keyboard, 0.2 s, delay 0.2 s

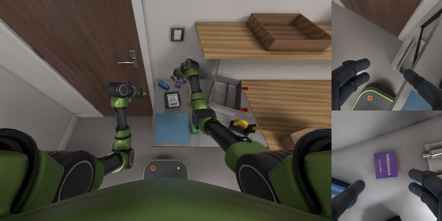R 108 673 673, 8 94 33, 97 0 -23, 65, tips 0 -42 146, 12 40 147, -12 40 147. L -191 614 442, -14 94 31, 91 0 41, 50, tips 0 34 146, 12 -33 147, -12 -33 147. Base. Head 0 60. Camera 767, 0 87 50, 100 0 0

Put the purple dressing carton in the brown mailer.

R> f11 w2
